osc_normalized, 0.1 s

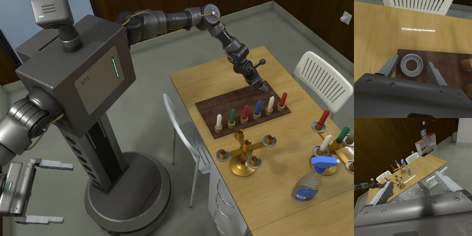R 391 -398 579, 80 52 -30, 49 -86 -16, 110. L 551 690 27, 47 43 -77, 67 -74 0, 74. Camera 792 -488 1195, -36 51 -78, 86 51 -6

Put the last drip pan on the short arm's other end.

[0.000, 0.000, 0.000, 0.000, 0.000, 0.000, -1.00, 0.002, -0.001, 0.000, 0.000, 0.000, 0.000, 0.38]
